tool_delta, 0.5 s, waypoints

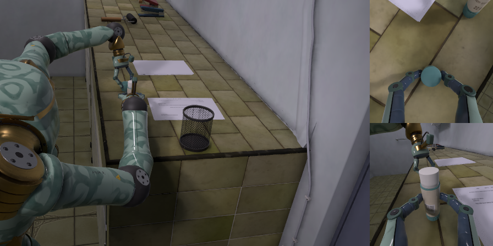R -110 477 1011, -16 21 96, 99 0 17, 19, tips 0 -15 96, 0 15 96. L -145 505 1140, 28 91 -29, -72 -1 -70, 22, tips 0 16 96, 0 -16 96. Camera 527, 5 48 87, 99 -11 0

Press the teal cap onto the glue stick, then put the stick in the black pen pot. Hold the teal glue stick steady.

R500500500500500500484t500519491i500473486 L514500470500501504485t500488496i500516494
